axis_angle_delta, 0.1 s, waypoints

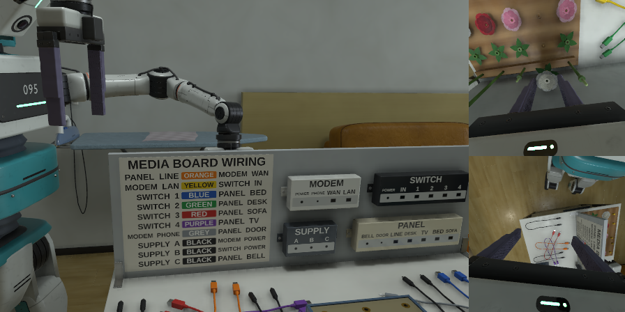R 342 -149 453, 0 0 -100, 0 100 0, 128. L 559 205 158, 4 -15 -99, 95 30 -1, 53. Base. Camera 692 -777 538, -12 97 -23, 99 13 2

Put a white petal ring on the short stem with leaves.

right position: 0.0 0.0 0.0
left position: 0.0 0.0 -1.9; rotation: 0.66 -0.50 -0.57 0.6; gripper: 5.3
base: 0.0 0.0 0.0
